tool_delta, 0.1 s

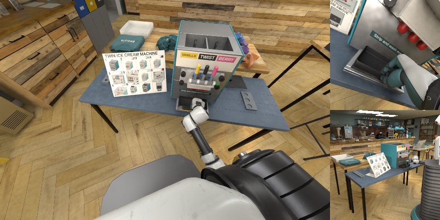R 205 617 445, 5 96 29, 26 -29 92, 0, tips 14 39 124, 24 50 125, 5 52 125, -10 43 56, -22 42 51. Base. Head -20 52. Camera 1387, 2 82 57, 100 -2 0

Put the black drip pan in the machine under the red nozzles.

R500498506500500500500t507528487i495483492m500487492r500500500l501500501 B500500500
